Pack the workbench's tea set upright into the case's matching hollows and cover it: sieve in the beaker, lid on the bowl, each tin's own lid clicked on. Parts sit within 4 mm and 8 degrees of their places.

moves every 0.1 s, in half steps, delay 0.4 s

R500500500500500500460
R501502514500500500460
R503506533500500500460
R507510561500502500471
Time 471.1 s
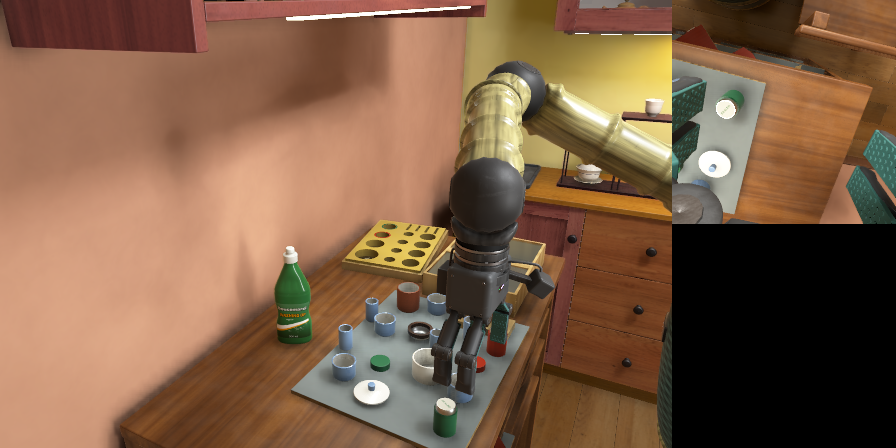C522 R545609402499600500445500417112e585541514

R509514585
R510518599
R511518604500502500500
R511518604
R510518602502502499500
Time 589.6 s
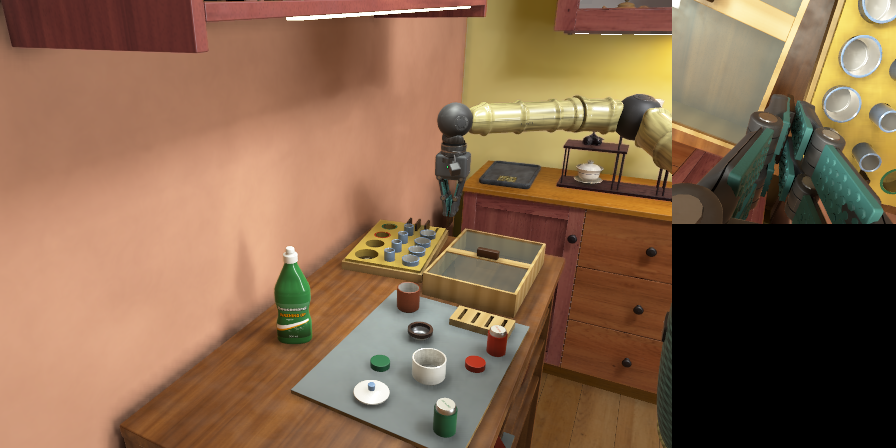C522 R575626593501600499409501541005e695572602

R494542538
R497564515
R497560502501498502500
R499542498
R500520497
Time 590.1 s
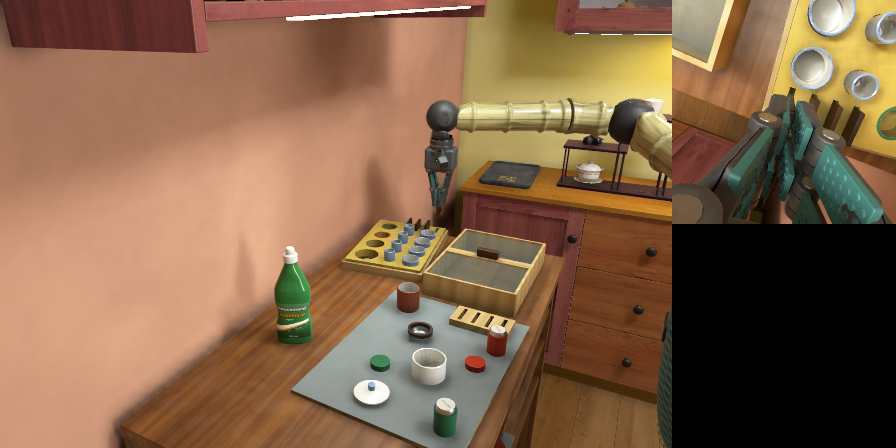C522 R573630617501600499408501540005e692575603

hold
hold
hold
R498500501500502500500
R498502504
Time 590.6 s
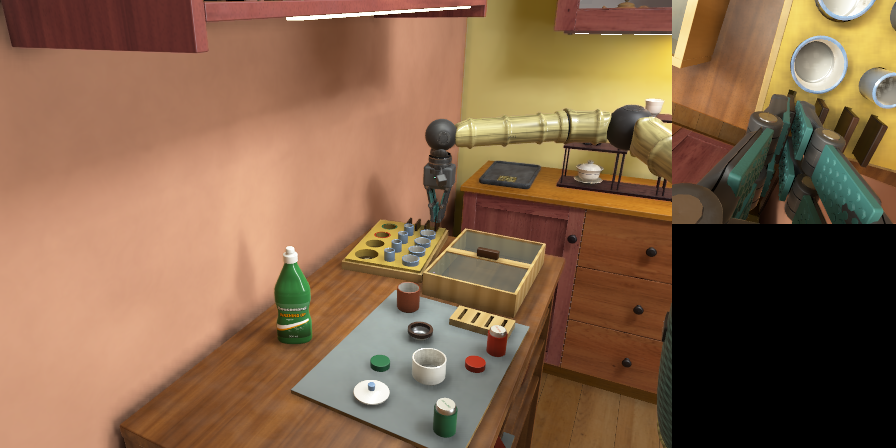C522 R573642618500600500408500539005e692579603

R500504503
R500506500
R500516500
R500528500
R500536500
R500544500
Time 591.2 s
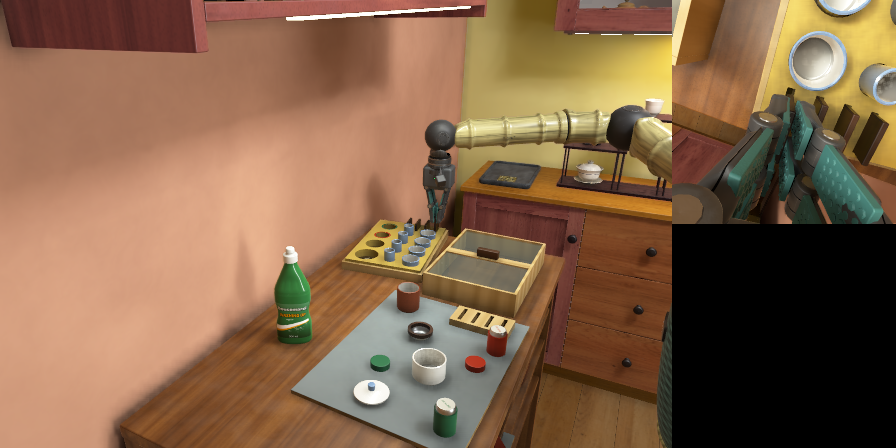C522 R573642619500600500408500540005e691579603

R501546502
hold
hold
hold
hold
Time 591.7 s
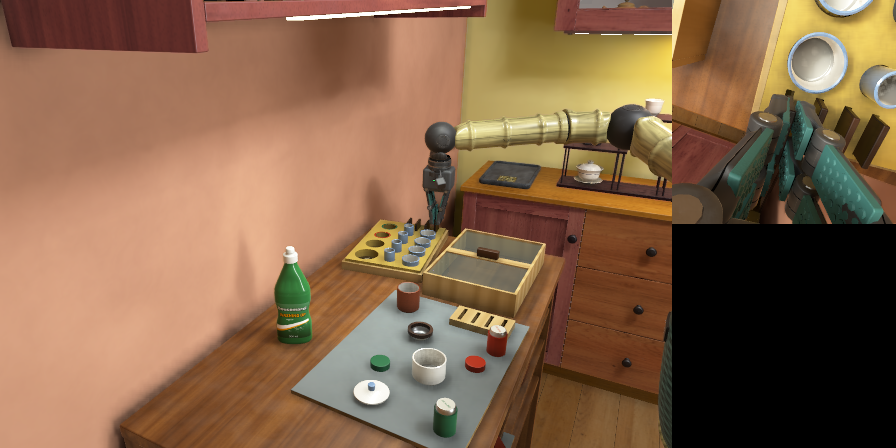C522 R572643618500600502408499540005e691579603

R503522508
R503506508
R503494508
R502484503
R502482499
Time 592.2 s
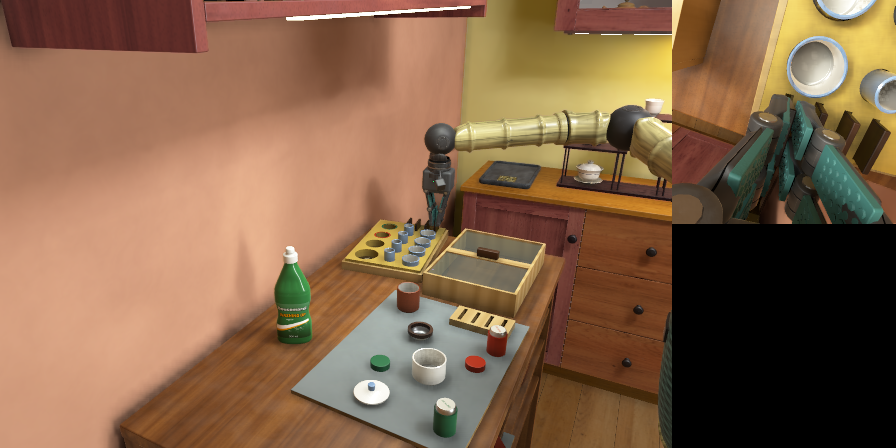C522 R572644618500600501408499540005e691580604

R499490498
hold
hold
R500500497497500502500
R499500496492500503500
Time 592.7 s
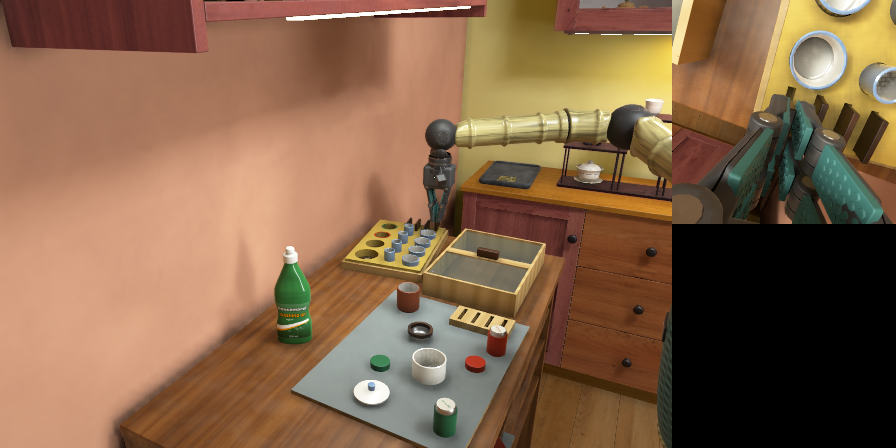C522 R573642619500600500408500540005e691579603

R499500496491500505500
R499500496489500506500
R500500497491500505500
R500500497491500505500
hold
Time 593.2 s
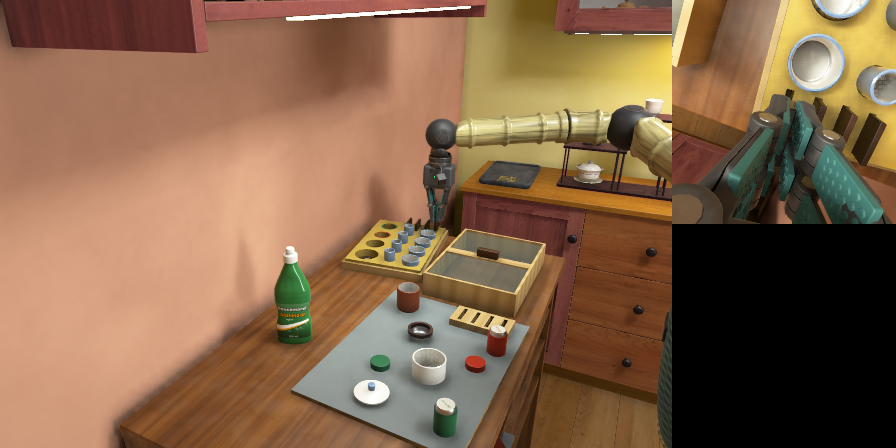C522 R572642618498600496408500540005e692579603

hold
hold
R499502498
R499506498
R500518500
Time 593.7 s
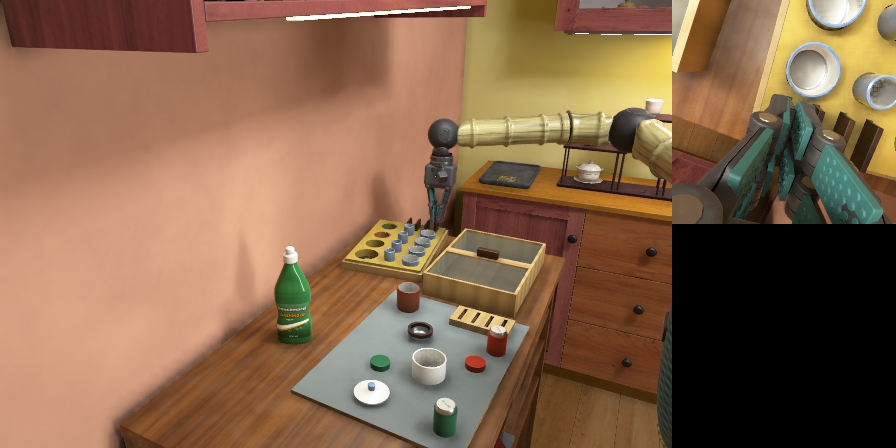C522 R572642618495599489408499540005e694581604

R500526500
R499526498e501516502
R499520498
R502512499
hold
hold
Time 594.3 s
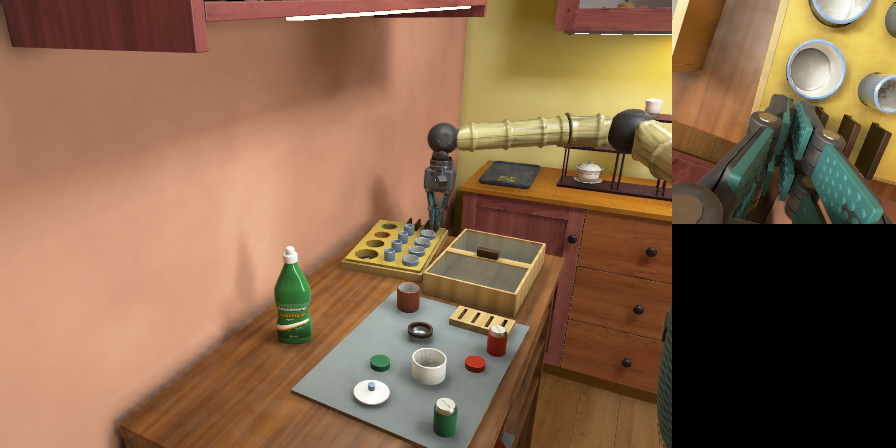C522 R572646618495599489408499540005e693582604

R499500498
R499500498500500500510
R499500498500500500507
hold
hold
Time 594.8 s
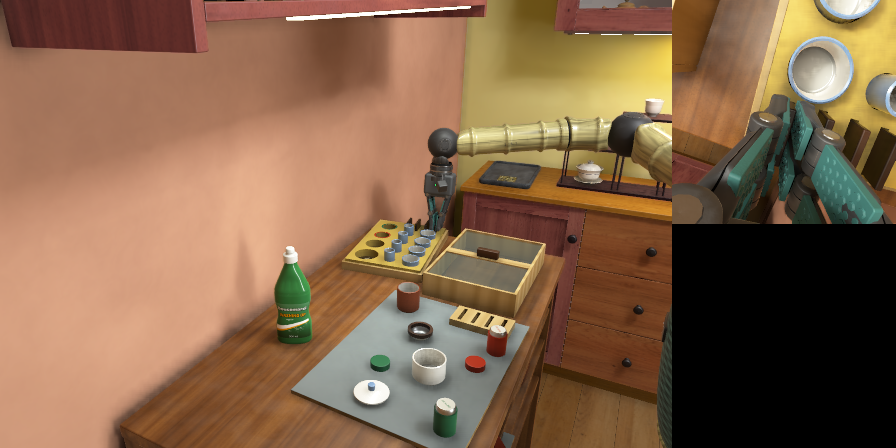C522 R572649618495599489408499540005e694584604

R499496498
R499480498
R499460498500500500540
R500440497500500500540
R501432494500500500540
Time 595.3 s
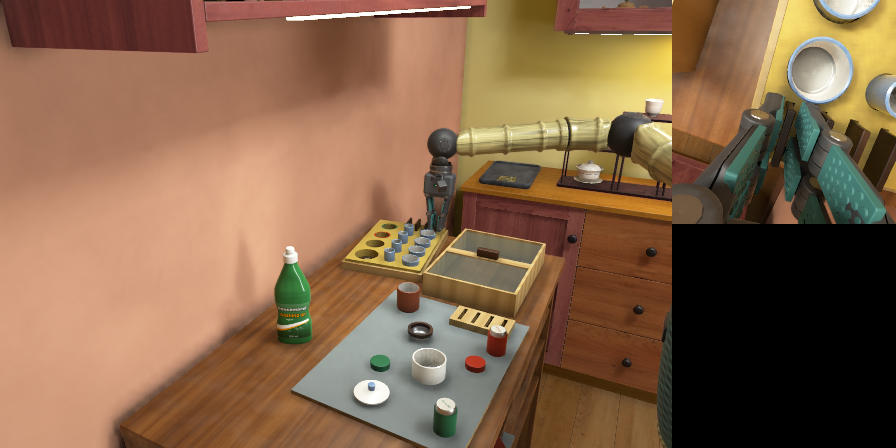C522 R572649618495599489408499540013e693584604

R496440482502500499540
R493458462502500499523
R485478433
R483494411
R480500398502500499500e484498500
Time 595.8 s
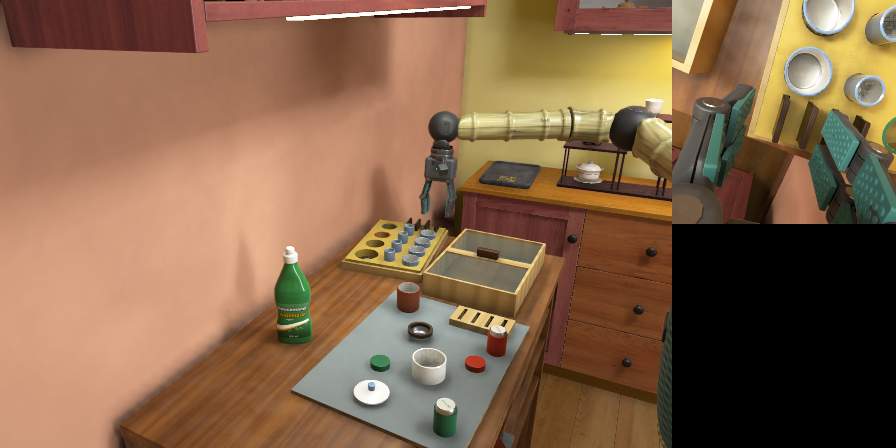C522 R572635617494599489408499540059e694580604

R479500394
R479502394502500499500
R481502392
R481500392500500497500
R481500395
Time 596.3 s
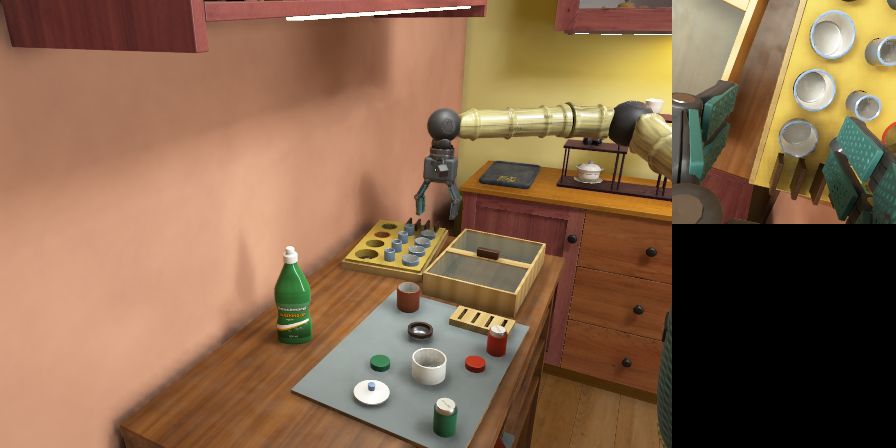C522 R568632598495599491408499540079e691576603

R478500395502500499500e454492493
R479500394e446488489
R479502394502498499500e444484488
R481500395502498499500e439482484
R481500395502500499500e437480481
